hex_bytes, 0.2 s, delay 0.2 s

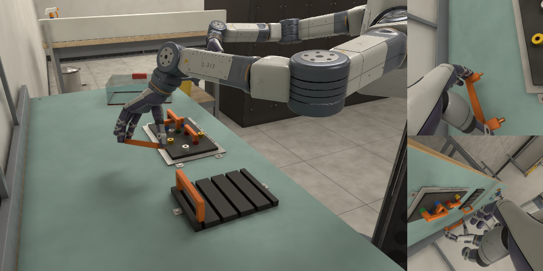R -18 290 1125, -69 15 -71, 69 44 -58, 44, tips 15 17 124, 23 76 126, 6 76 125, -10 40 66, -22 39 60. L -152 374 726, -6 93 -37, 84 -15 -53, 96, tips 15 13 123, 22 -111 121, 4 -112 123, -12 -106 122, -28 -104 103. Base. Camera 470, 0 44 90, 100 1 0

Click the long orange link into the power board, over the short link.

7AB81F7B87AB8F9C138AB8008008008008008008008008008008008008008008009366CC6668D15F3BE2042800800800800800800800800800800800800800800800800800800
